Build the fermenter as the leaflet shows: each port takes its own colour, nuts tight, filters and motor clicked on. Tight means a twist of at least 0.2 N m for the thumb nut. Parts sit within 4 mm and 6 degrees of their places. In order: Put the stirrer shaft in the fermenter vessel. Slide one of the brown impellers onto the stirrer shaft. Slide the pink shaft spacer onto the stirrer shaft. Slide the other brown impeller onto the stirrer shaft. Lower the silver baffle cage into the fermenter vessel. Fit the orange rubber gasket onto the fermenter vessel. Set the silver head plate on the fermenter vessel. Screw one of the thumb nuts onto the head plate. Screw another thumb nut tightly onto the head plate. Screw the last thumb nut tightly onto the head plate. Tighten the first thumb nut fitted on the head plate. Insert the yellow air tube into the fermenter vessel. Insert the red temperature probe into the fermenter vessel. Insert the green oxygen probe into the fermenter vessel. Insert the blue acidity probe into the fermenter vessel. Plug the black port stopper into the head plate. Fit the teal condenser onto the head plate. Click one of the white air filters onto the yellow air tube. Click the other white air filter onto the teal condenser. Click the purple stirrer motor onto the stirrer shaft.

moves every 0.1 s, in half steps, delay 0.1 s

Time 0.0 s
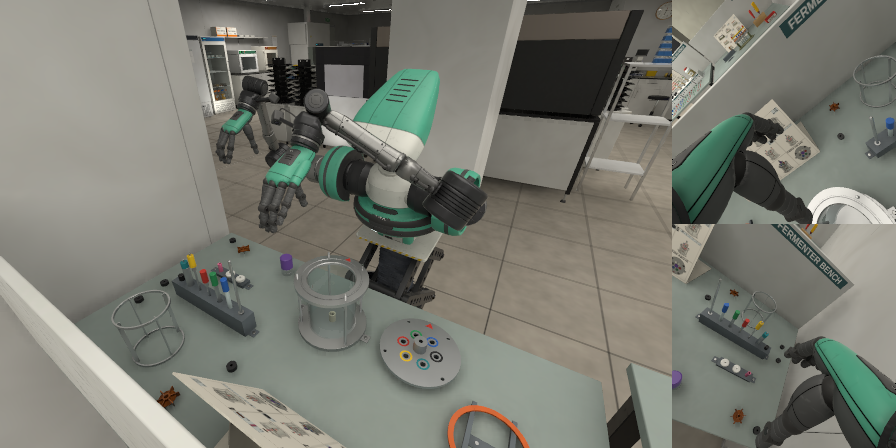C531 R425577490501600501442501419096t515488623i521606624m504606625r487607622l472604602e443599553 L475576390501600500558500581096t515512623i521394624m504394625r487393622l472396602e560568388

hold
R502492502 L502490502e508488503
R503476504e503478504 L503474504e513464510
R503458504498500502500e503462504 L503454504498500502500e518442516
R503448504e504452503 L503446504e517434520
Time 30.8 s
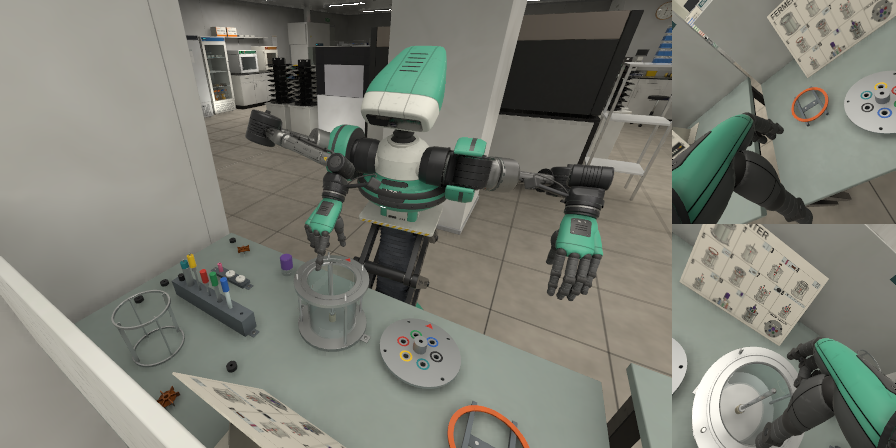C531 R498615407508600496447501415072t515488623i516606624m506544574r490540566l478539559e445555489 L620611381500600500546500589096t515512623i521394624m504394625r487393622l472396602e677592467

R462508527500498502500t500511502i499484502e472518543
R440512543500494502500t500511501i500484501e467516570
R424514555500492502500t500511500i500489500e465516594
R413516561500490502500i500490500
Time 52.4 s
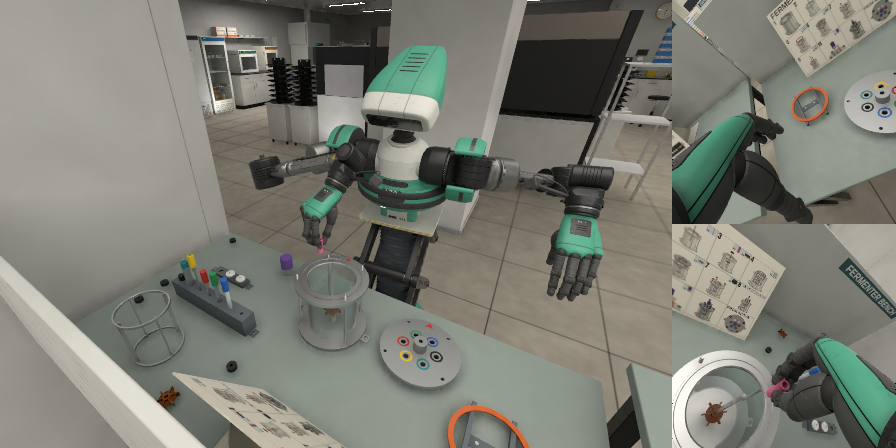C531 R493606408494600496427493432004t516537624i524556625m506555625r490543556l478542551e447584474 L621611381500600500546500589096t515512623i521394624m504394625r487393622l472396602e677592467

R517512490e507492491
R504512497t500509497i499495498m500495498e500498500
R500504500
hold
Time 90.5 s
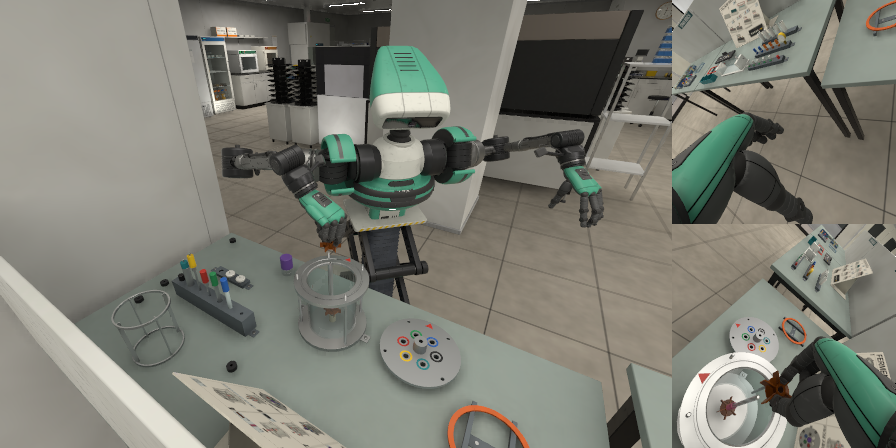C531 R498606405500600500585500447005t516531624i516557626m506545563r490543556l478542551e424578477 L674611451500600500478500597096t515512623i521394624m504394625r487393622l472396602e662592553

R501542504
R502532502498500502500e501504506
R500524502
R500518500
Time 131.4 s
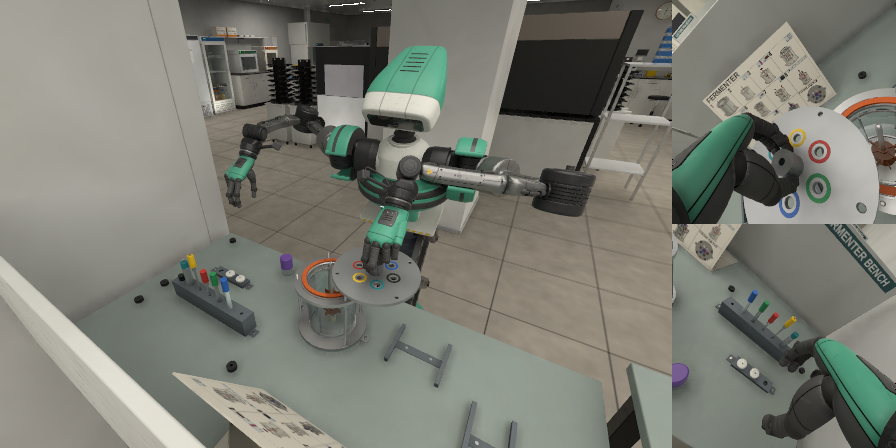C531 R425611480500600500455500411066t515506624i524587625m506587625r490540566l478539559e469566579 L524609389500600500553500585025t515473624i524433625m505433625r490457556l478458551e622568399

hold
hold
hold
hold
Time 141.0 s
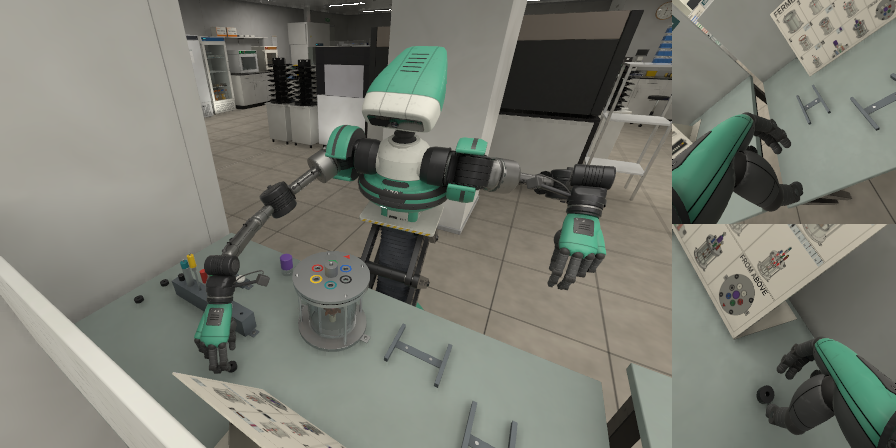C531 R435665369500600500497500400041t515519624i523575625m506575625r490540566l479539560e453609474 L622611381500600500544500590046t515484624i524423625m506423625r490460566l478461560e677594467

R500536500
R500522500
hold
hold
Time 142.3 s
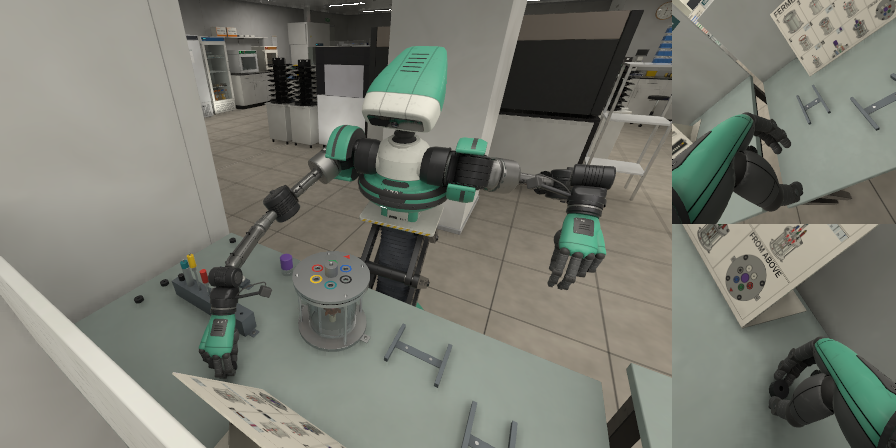C531 R435673369500600500497500400020t515528624i524564625m506563626r490540566l479539560e456612473 L622611381500600500544500590046t515484624i524423625m506423625r490460566l478461560e677594467

Rt501518495i499493498m500492497l501500497
Ri499492498m500491496r500500497
Rr500500497l501501497
Rt501515496
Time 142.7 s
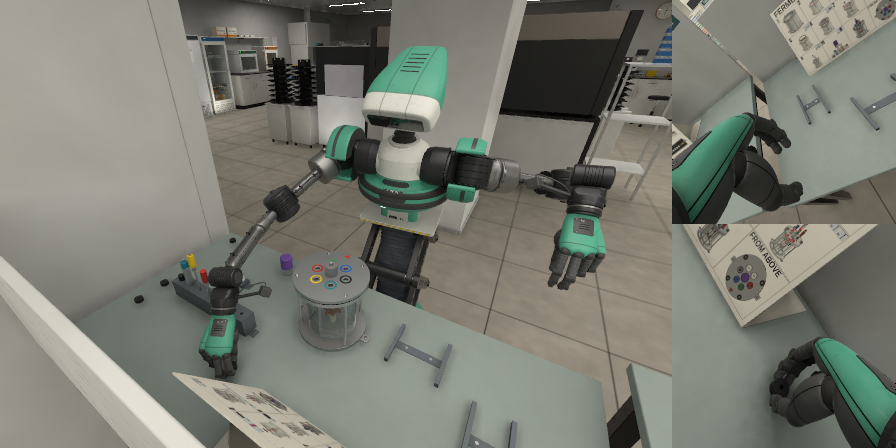C531 R435673369500600500497500400017t516531624i524563625m506563625r490540563l479539557e456612473 L622611381500600500544500590046t515484624i524423625m506423625r490460566l478461560e677594467

Rt501514496i499493498r500500497l500500498
R500488502500498500500t501513496i499494498m499492497r500500497l500500498
R502472502500492500500i499495498l500500498
R507452507500478500500t500512496m500493497r500501498l500501498
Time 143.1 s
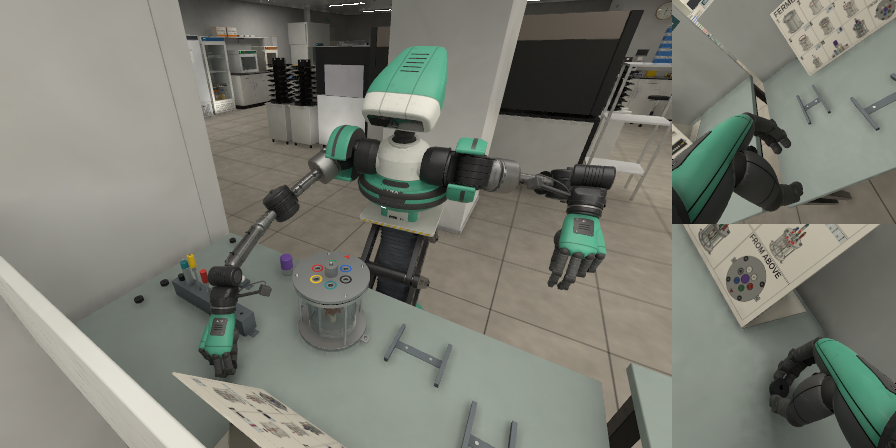C531 R435671369500600500498500400017t516531624i524563625m506563625r490540559l479540553e455612473 L622611381500600500544500590046t515484624i524423625m506423625r490460566l478461560e677594467

R516438516500458500500m500493498r500501498
R524424529500440500500t500513496m500493497l500501499e476472513
R537410539500430500500t501517495i499493498m500491497r499501499l500501499
R546402548500426500500t502520494i499491498m500489496
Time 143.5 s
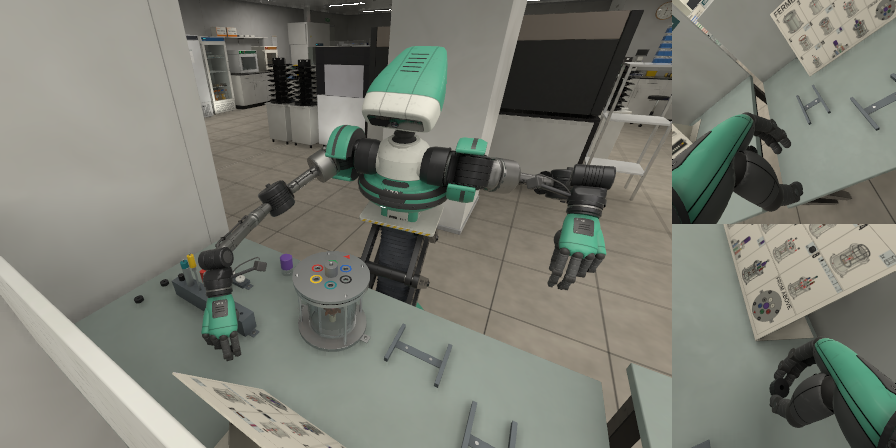C531 R439657373499600500531500405017t515531624i524563625m506563625r490541557l479541552e452608476 L622611381500600500544500590046t515484624i524423625m506423625r490460566l478461560e677594467

R553402553502426498500t502521493i498491497m500489495r500502499
R557406558502426498500t502520493
R561408560502426498500t501518494i498491497m499489495
R566414563502426498500t501517494m499490496
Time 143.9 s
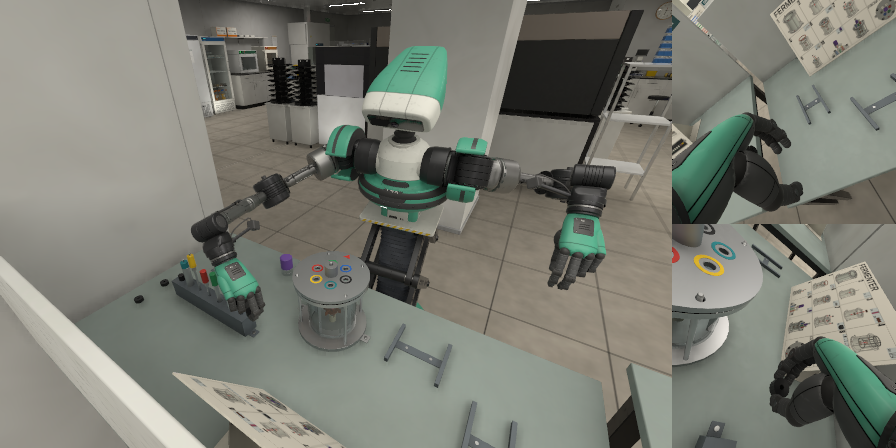C531 R451637385499600499575500434016t516531624i523563625m506563625r490543556l478542551e447603478 L622611381500600500544500590046t515484624i524423625m506423625r490460566l478461560e677594467

R568418565502424498500r499501500
R569428570504424501500i499492497m500491496e499476492
R573436570504426501500i499492498e501478490
R575446570502426498500e501478492
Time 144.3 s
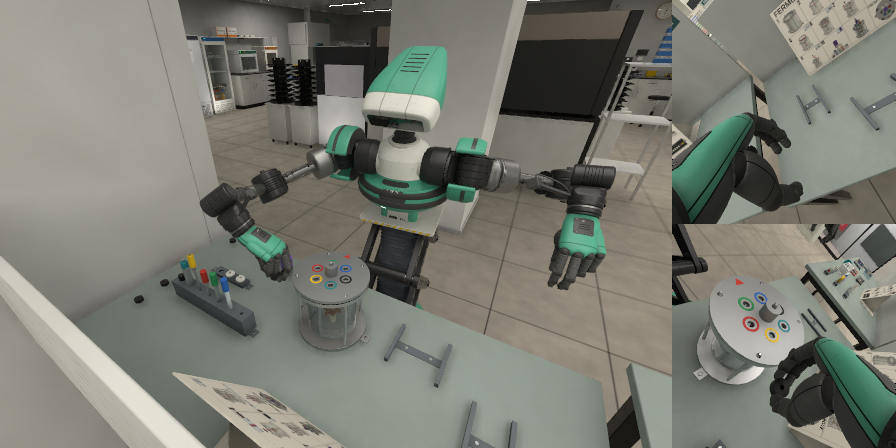C531 R465621399499600499599501483016t515531624i524563625m506563625r490543556l478542551e446598478 L622611381500600500544500590046t515484624i524423625m506423625r490460566l478461560e677594467

R575454570502424498500e497468496
R575466570502424500500e494460497
R575478570504426501500e496458497
R574488566504426499500e498454498
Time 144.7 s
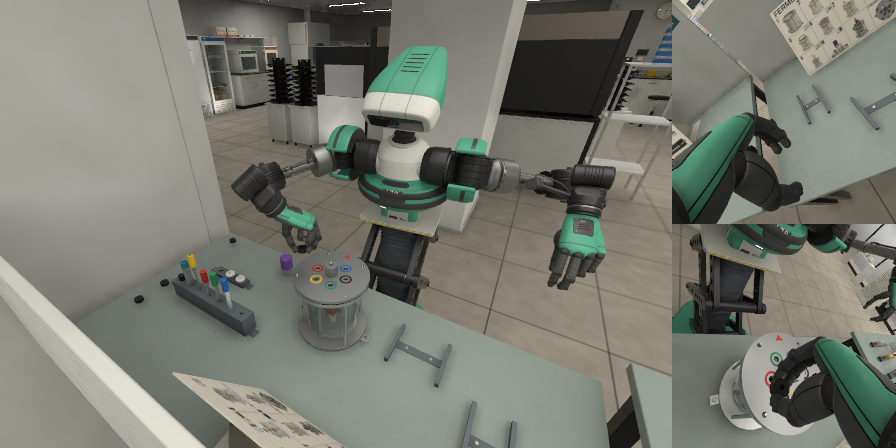C531 R480612413499600499593501537016t515531624i524563625m506563625r490543556l478542551e445592477 L622611381500600500544500590046t515484624i524423625m506423625r490460566l478461560e677594467

R569500561502428498500t501516495e503458492
R556510552502436498500e505462491
R540516535502446500500e508464489
R523522521502460500500e508474489
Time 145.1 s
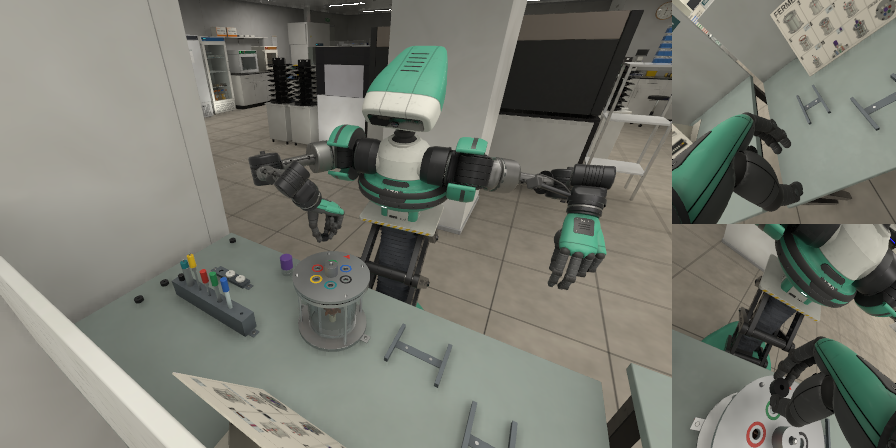C531 R493613425500600499565501576016t515531624i524563625m506563625r490543556l478542551e446583476 L622611381500600500544500590046t515484624i524423625m506423625r490460566l478461560e677594467

R511524509502478500500t501515495e505486495
R504520503502492498500e502494498
hold
Rm500492497
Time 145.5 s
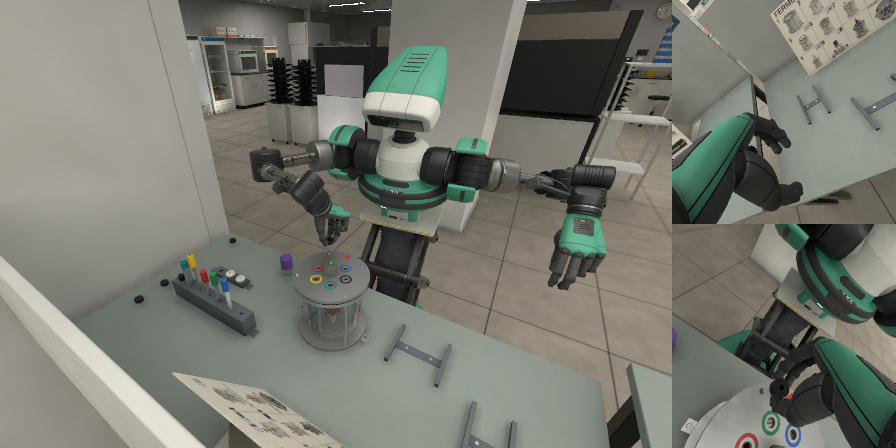C531 R496617427500600500553500585017t515531624i524563625m506562625r490543556l478542551e447579475 L622611381500600500544500590046t515484624i524423625m506423625r490460566l478461560e677594467

hold
hold
R499516504e497496504
R497530508e495492507
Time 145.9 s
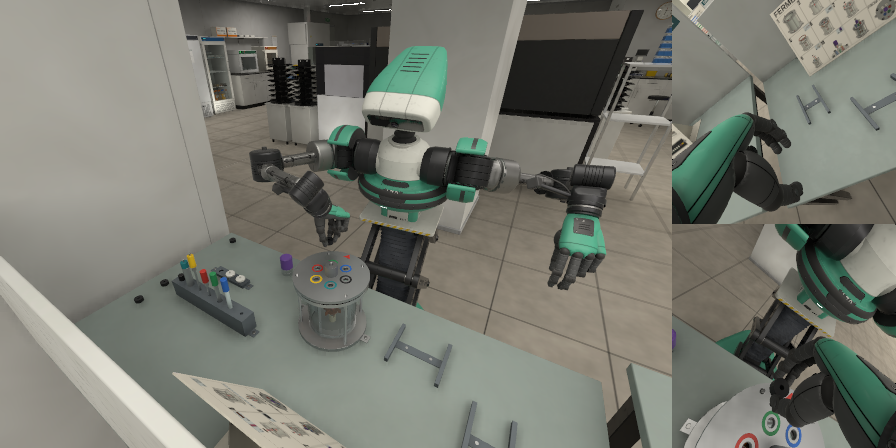C531 R496617427500600500553500585017t515531624i524563625m506563625r490543556l478542551e447579475 L622611381500600500544500590046t515484624i524423625m506423625r490460566l478461560e677594467

R497534508e492498511
R497530506
R500524502
R500516500
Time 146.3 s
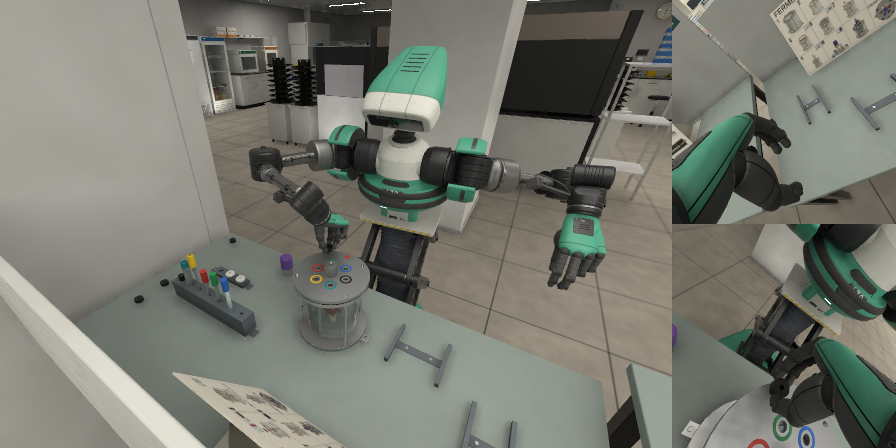C531 R495624429500600500553500585017t515531624i524563625m506563625r490543556l478542551e446579477 L622611381500600500544500590046t515484624i524423625m506423625r490460566l478461560e677594467

R500508500
hold
Rt501517495m500492497
hold
R500504500500508500500
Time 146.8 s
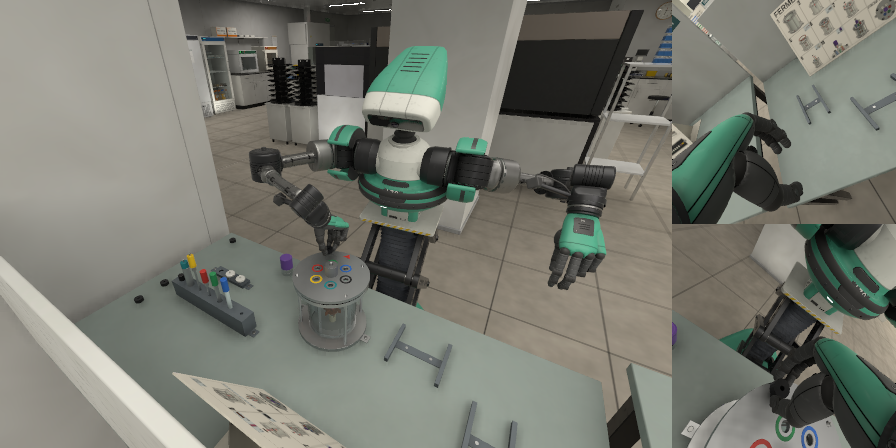C531 R495625429500600500553499585016t515530624i524562625m506562625r490543556l478542551e445580477 L622611381500600500544500590046t515484624i524423625m506423625r490460566l478461560e677594467

R502504500498548500500
R502504500498592500500e461502565
R500504500500614500500
R500504500500620498500
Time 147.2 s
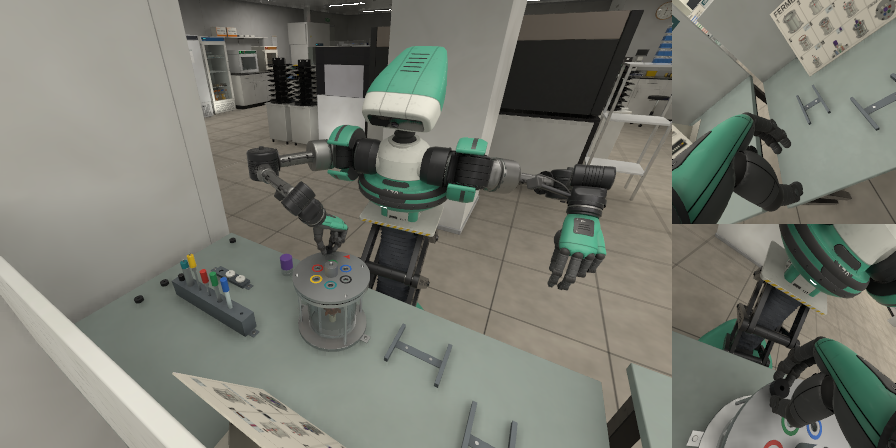C531 R495625429500600500578500563016t515530624i524562625m506562625r490543556l478542551e441580483 L622611381500600500544500590046t515484624i524423625m506423625r490460566l478461560e677594467

R500504498498620498500e464496606
R500502498498620498500
R498502498498616498500
R498502498498610498500
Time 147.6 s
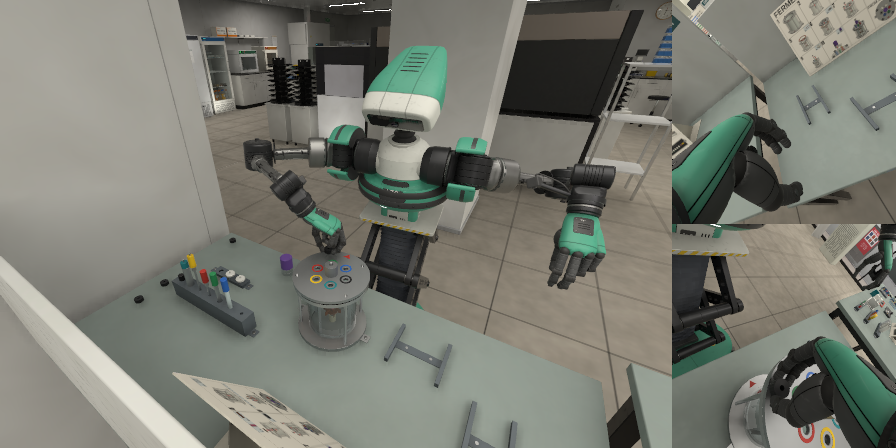C531 R495626429499600500598501481016t515530624i524561625m506562625r490543556l478542551e434580504 L622611382500600500544500590046t515484624i524423625m506423625r490460566l478461560e677594467

R500502498498574498500
R500502498498532498500e499492520
Rt503516495m500493497
hold
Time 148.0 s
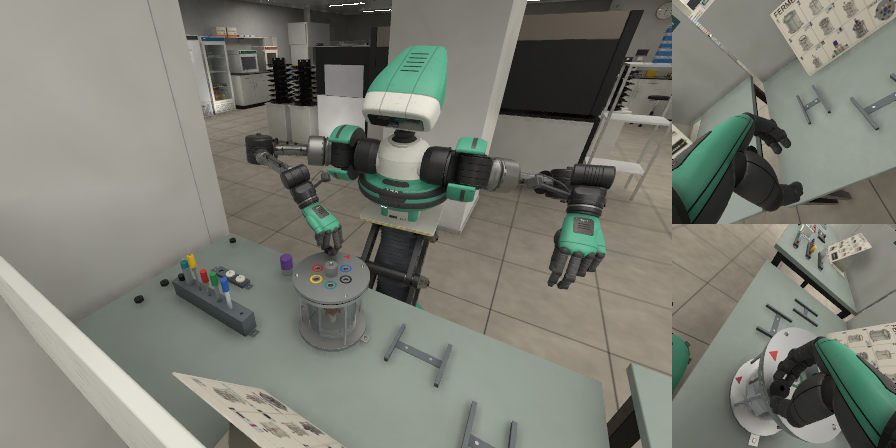C531 R496626429500600500575500434016t514530624i524561625m506562625r490543556l478542551e433578514 L622611382500600500544500590046t515484624i524423625m506423625r490460566l478461560e677594467

R499502496t502514496i498495498m500494498
R482502484t500506498i499498499m500498499
R464500469t499500500i501500500m500501500
R476500465t497499500i500499500m500502500
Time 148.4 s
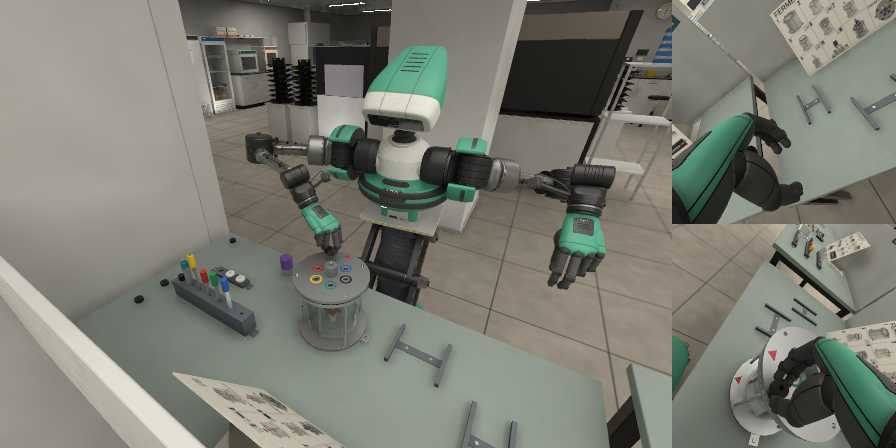C531 R495626428501600501575500434017t518530624i524563625m506561625r490543556l478542551e433578514 L622611382500600500544500590046t515484624i524423625m506423625r490460566l478461560e677594467

R513502479t498496500i499498499m500504500
R543500514t500496500i499503500m500505500r500498502l500499501
R553498545r500499503l501497503
R537498557i500503501m500502501l501498505
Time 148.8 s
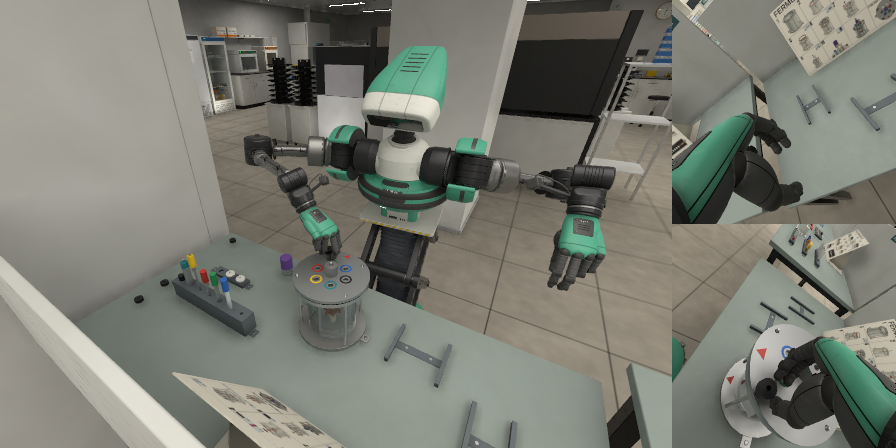C531 R496626424500600500575500433022t512528624i524564625m506564624r490543557l478541551e433578511 L622611381500600500544500590046t515484624i524423625m506423625r490460566l478461560e677594467

R515498554t511506501r500500502
R479498521r500500502l500500503
R451500486t501501500l500500503e500498514
R449502457r500500502l500500502
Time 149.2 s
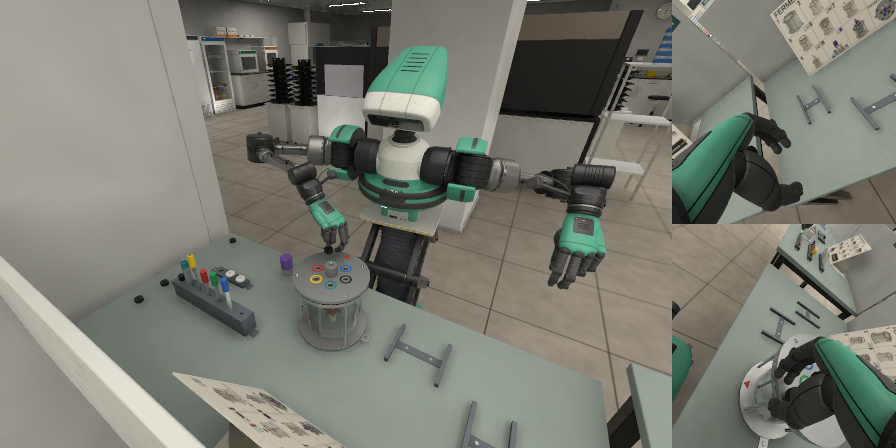C531 R498626434500600500574500433025t516527625i524567626m506567625r490542560l479539556e433579518 L622611382500600500544500590046t515484624i524423625m506423625r490460566l478461560e677594467

R457502440r500500502l501500502
R486502452t499500500m500494498r500500502
R521500479i499496499m500499499r500500502
R547498514
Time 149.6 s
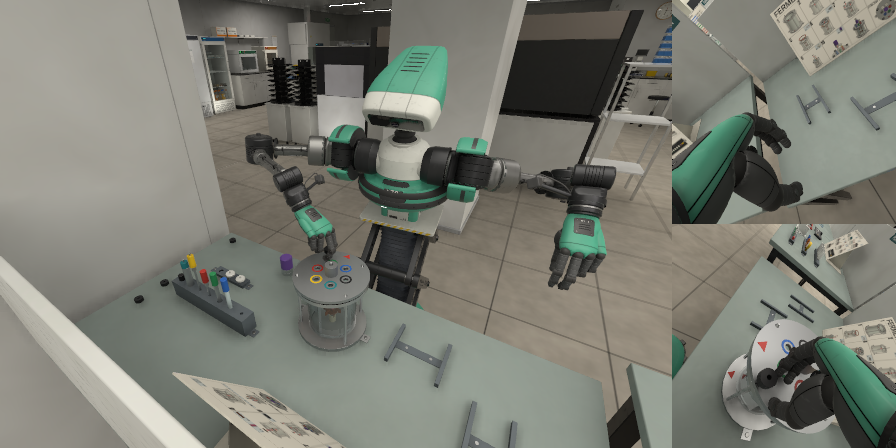C531 R491626424501600501575500433025t515527624i524567626m506566625r490542563l479539559e433578513 L622611381500600500544500590046t515484624i524423625m506423625r490460566l478461560e677594467

R555498544
R535500555i500501500r500499501l500500501
R513500552t510507500
R479500521t505506499r500499501
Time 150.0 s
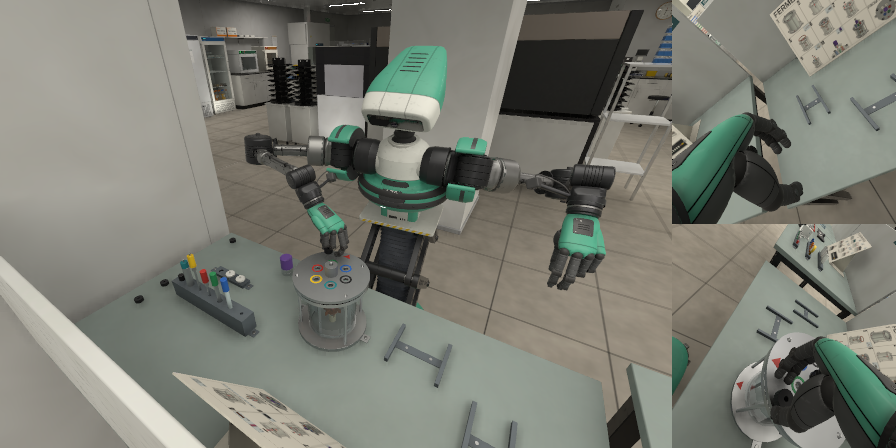C531 R500626430500600500574500433029t512522625i524566625m506566625r490542564l479539559e433578514 L622611381500600500544500590046t515484624i524423625m506423625r490460566l478461560e677594467

R453500488t501501500r500499501e500498514
R449500457e500494488
R457500440
R486502452t499500500i499497499m500494499
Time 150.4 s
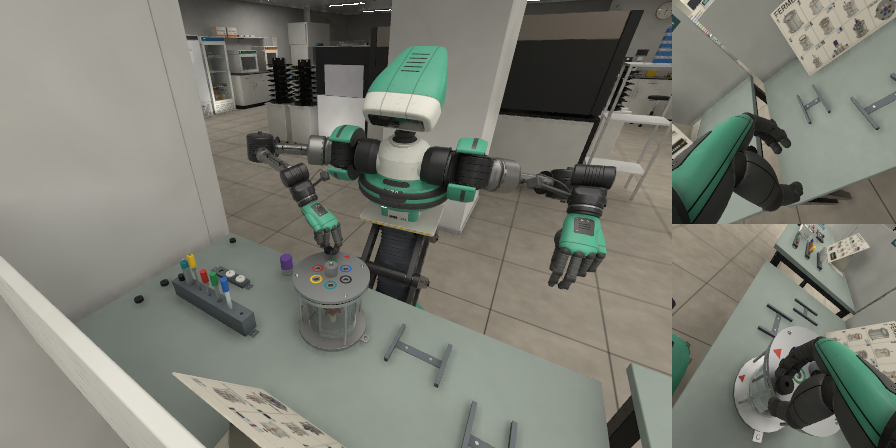C531 R494626430501600500575500434029t516527624i524570626m506571626r490540565l479539560e433578517 L623611382500600500544500590046t515484624i524423625m506423625r490460566l478461560e677594467

R521502479i499496499m500499500
R547500514i500499500
R555498544
R535498555
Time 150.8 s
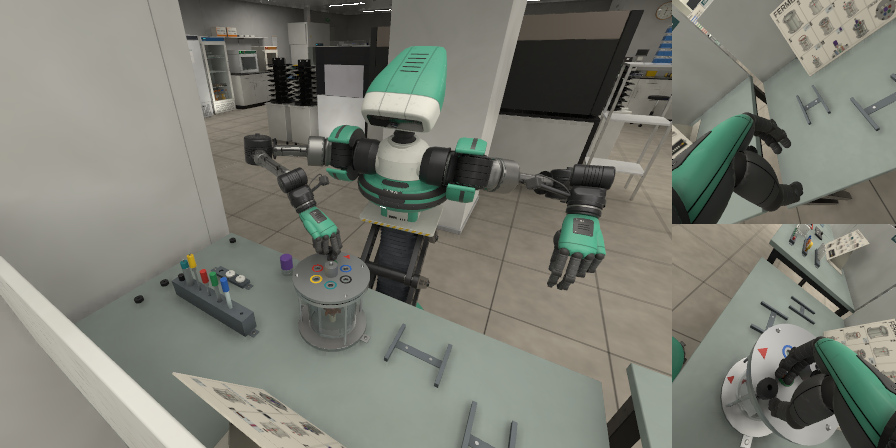C531 R496626425500600500574500433026t513526624i523567625m506566625r490540566l479539560e433578511 L622611381500600500544500590046t515484624i524423625m506423625r490460566l478461560e677594467

R513498552t510507500
R479498521t505506499
R453500488t501502500
R449502457t499500500e500496488
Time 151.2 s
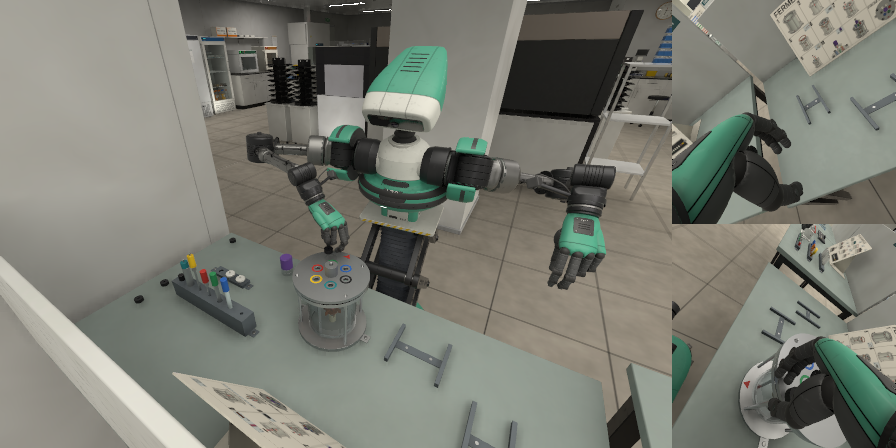C531 R498626434500600500574500433025t516527624i524567625m506566625r490540566l479539560e433579518 L622611382500600500544500590046t515484624i524423625m506423625r490460566l478461560e677594467

R457502440e500492466
R486502452m500494499
R521502479i499496499m500499500
R547498514i500499500
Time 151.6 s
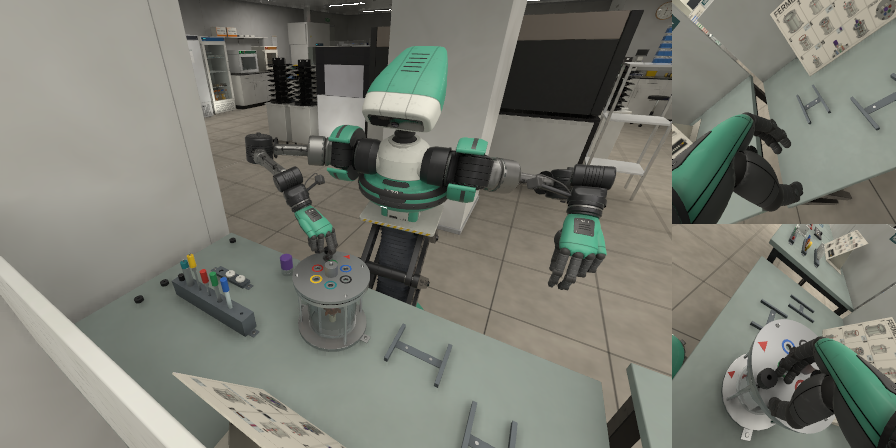C531 R491626424501600500575500433025t515527624i524568626m506567625r490540566l479539560e433578513 L622611381500600500544500590046t515484624i524423625m506423625r490460566l478461560e677594467

R553498543
R535500555
R513500552t509507500
R479498521t504505499
